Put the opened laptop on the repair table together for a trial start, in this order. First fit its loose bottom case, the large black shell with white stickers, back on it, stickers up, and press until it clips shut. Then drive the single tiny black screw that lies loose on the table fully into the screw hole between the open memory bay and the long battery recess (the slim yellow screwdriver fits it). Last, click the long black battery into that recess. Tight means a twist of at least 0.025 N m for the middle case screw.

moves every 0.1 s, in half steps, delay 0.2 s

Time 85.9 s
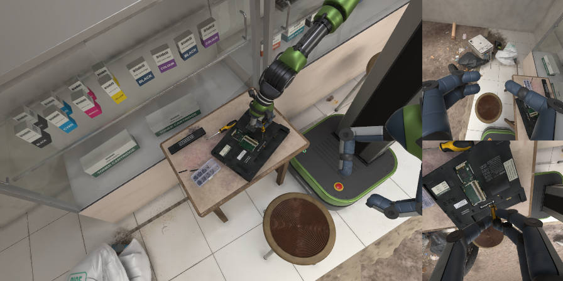C561 R515698370505600502590495543000t500493644i512513646m488506646e588604427 L537592274434564461449499586038t500528629i512473630m488473630e638604327

R499500506502620502500
R499500506502634502500
R499500506502642502500
R501500506502648502500
R503500506504648503500
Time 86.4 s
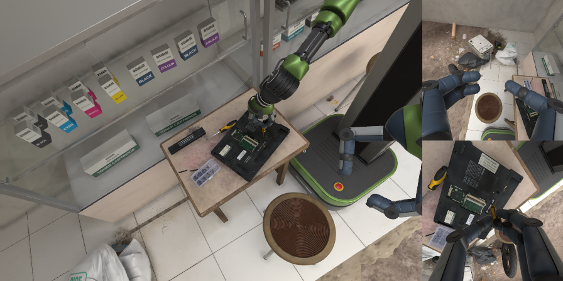C561 R515698371506600498595494468000t500493644i512514646m488506646e582604422 L537593274434564461449499586038t500528629i512473630m488473630e638604327

R505500507504648501500
R505500505502648498500
R506500503502648498500
R506500503502648498500
R508500503503648496500
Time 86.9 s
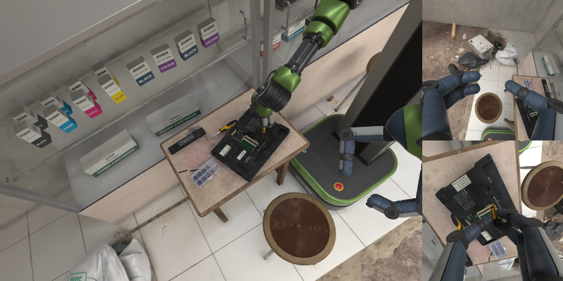C561 R515698372501600494530494405000t500493644i512513646m488506646e574603414 L537593274434564461449499586038t500528629i512473630m488473630e638604327

R508500501501648496500
R508500499501648496500
R506500499500648498500
R506500497500648498500
R504500497498650498500
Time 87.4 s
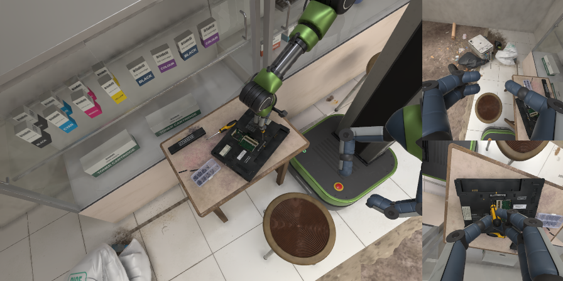C561 R516698371495600497425494434000t500493644i512513646m488506646e565600410 L537593274434564461449499586038t500528629i512473630m488473630e638604327

R504500497498650498500
R503500496498650498500
R503500494498648498500
R501500494498648500500
R501500496498648500500
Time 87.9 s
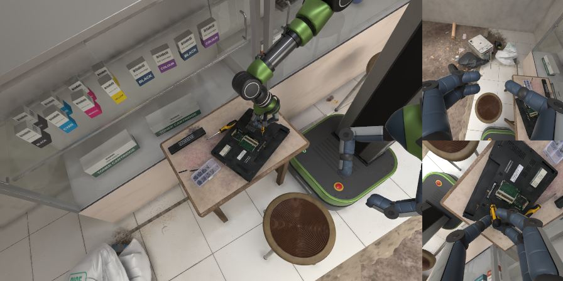C561 R517698371494600502403494522000t500493644i512513646m488506646e568602414 L537592274434564461449499586038t500528629i512473630m488473630e638604327

R499500496496650501500
R498500498496650501500
R496500497498646502500
R496500499498640502500
R496500499497628504500
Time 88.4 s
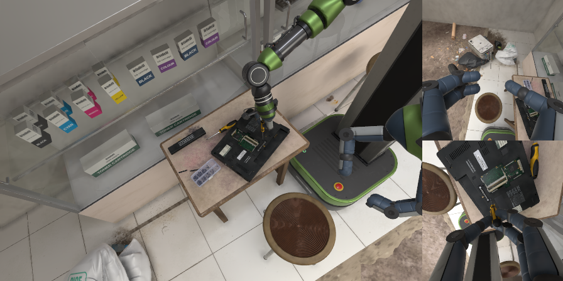C561 R516698370500600507480493598000t500493644i512513646m488506646e582604423 L537592274434564461449499586038t500528629i512473630m488473630e638604327

R496500497497614504500
R496500497497594504500
R498500498497570504500
R498500498497548504500
R498500500499528504500
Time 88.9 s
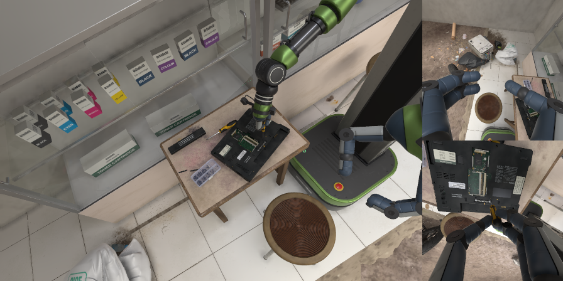C561 R516698370505600505558493581000t500493644i512514646m488506646e587604427 L537592274434564461449499586038t500528629i512473630m488473630e638604327

hold
R500500502500504502500
hold
hold
hold
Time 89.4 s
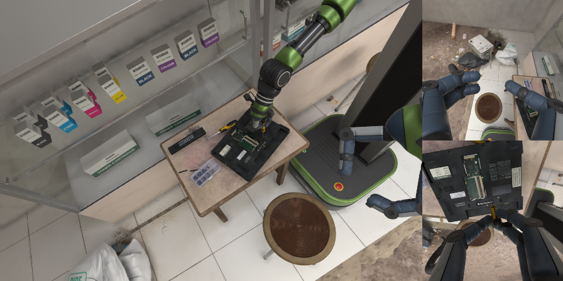C561 R515698370504600504571494570000t500493644i512514646m488506646e588604427 L537592274434564461449499586038t500528629i512473630m488473630e638604327

hold
R500494500500500500500
R500488498502500500500
R498486498502494500500t500510496i500486494m500495498
R500490498502486500500t500507497i500488495m500497499
R502494500500466500500
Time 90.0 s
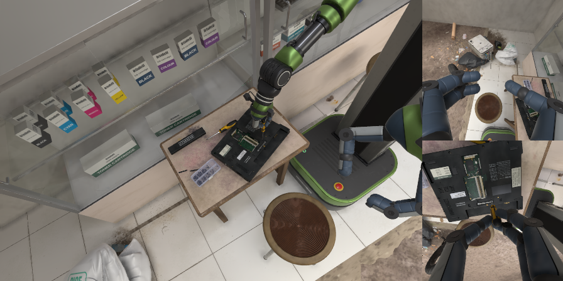C561 R515697370504600505571494571000t500493644i512514646m488506646e588604427 L537593274434564461449499586038t500528629i512473630m488473630e638604327

R504496501500446500500t500508497
R504498501500420500500
R504498499498402500500
R504498499498384500500t500509496i500487495m500496498
R504498499498368500500t500511495i500486494m500494497
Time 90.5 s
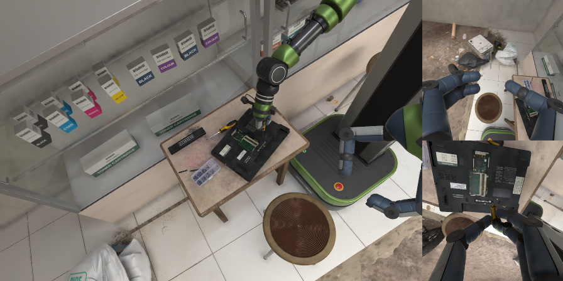C561 R516696370502600507537492593001t500492645i512513646m488506646e587604426 L537592274434564461449499586038t500528629i512473630m488473630e638604327

R506498499498356500500t500512494i500485494m500493497
R506496501498348498500t500513494i500484493
R506496503498346498500
R505496505498346498500
R505498507498346498500
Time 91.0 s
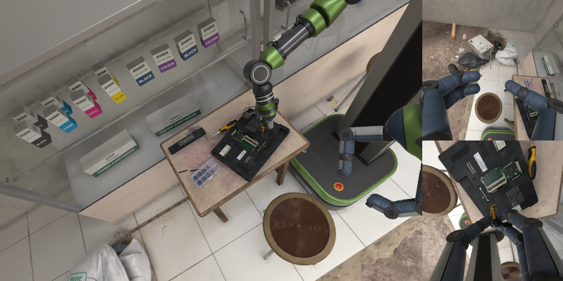C561 R517696370495600506442493581000t500493644i512513646m488506646e577604421 L537593274434564461449500586038t500528629i512473630m488473630e638604327

R505498507500346498500
R503498508502346498500
R501498508502346498500
R499498508502346498500
R499498506504346499500
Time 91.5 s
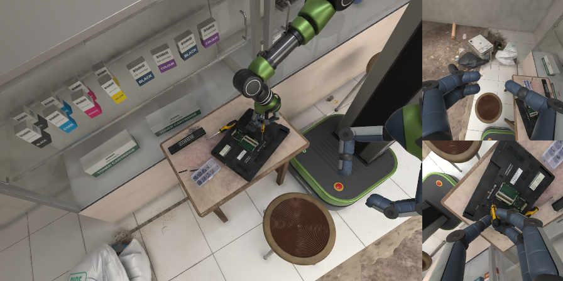C561 R517696371493600498401493486000t500493644i512513646m488506646e568601413 L537593274434564461449500586038t500528629i512473630m488473630e638604327

R497498506504346501500
R497498506502346500500
R497498504502346500500
R497498504502346500500
R496498501502346502500
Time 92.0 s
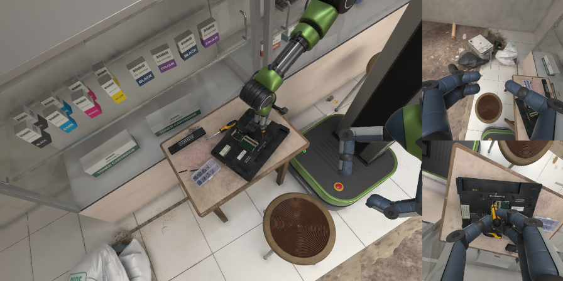C561 R516696371498600493457493410000t500493644i512513646m488506646e568601410 L537593274434564461449499586038t500528629i512473630m488473630e638604327

R496498501502346502500
R496498499500346502500
R498498498500346502500
R498498498500346502500
R501498496500346502500
